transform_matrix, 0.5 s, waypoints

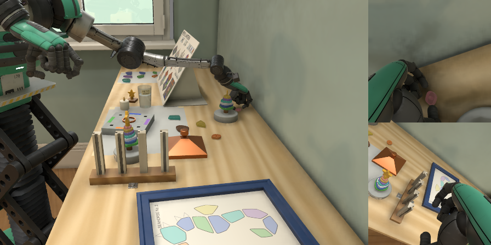R 367 -141 1072, -1 0 -100, 91 42 -1, 30, tips 16 16 107, 16 78 108, 6 44 74, -10 40 66, -22 39 59. L 625 542 802, -1 0 -100, -64 -77 0, 20, tips 17 -22 106, 17 -71 108, 6 -44 74, -10 -40 66, -21 -39 60. Base. Camera 915 -657 1268, -37 84 -40, 91 41 0
right matrix: -0.420 0.908 -0.007 0.367 0.908 0.420 -0.001 -0.141 0.001 -0.006 -1.000 1.072; gripper: 0.030; thumb: 0.016 0.016 0.107; index: 0.016 0.078 0.108; middle: 0.006 0.044 0.074; ring: -0.010 0.040 0.066; little: -0.022 0.039 0.059
left matrix: 0.768 -0.640 -0.007 0.625 -0.640 -0.768 0.002 0.542 -0.007 0.003 -1.000 0.802; gripper: 0.020; thumb: 0.017 -0.022 0.106; index: 0.017 -0.071 0.108; middle: 0.006 -0.044 0.074; ring: -0.010 -0.040 0.066; little: -0.021 -0.039 0.060
base: 0.000 0.000 0.000

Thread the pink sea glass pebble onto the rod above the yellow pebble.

right matrix: -0.420 0.908 -0.007 0.367 0.908 0.420 -0.001 -0.141 0.002 -0.006 -1.000 1.072; thumb: 0.016 0.015 0.107; middle: 0.006 0.044 0.073; ring: -0.010 0.041 0.066; little: -0.021 0.039 0.059
left matrix: 0.768 -0.640 -0.007 0.625 -0.640 -0.768 0.002 0.542 -0.007 0.003 -1.000 0.791; middle: 0.006 -0.044 0.075; little: -0.021 -0.039 0.059
